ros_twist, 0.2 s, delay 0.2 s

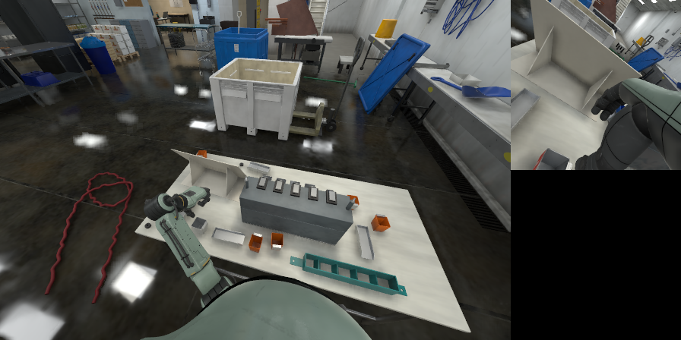R 478 391 194, 12 -1 -99, 98 -16 12, 78, tips 20 7 149, 31 104 150, 8 105 150, -13 48 79. Base. Head 15 45. Camera 108 21 883, 68 18 -71, 26 -97 0

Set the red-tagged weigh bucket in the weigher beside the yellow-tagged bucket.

twist: {linear: {x: -0.030, y: 0.022, z: -0.119}, angular: {x: -0.01, y: 0.01, z: 0.10}}
gripper: {position: 0.078}
thumb: {thumb_x: 0.000, thumb_y: 0.000, thumb_z: 0.000}
index: {index_x: 0.000, index_y: 0.000, index_z: 0.000}
middle: {middle_x: 0.000, middle_y: 0.000, middle_z: 0.000}
ring: {ring_x: 0.000, ring_y: 0.000, ring_z: 0.000}
cmd_vel: {linear: {x: 0.000, y: 0.000}, angular: {z: 0.00}}
head: {pan: 0.00, tilt: 0.00}
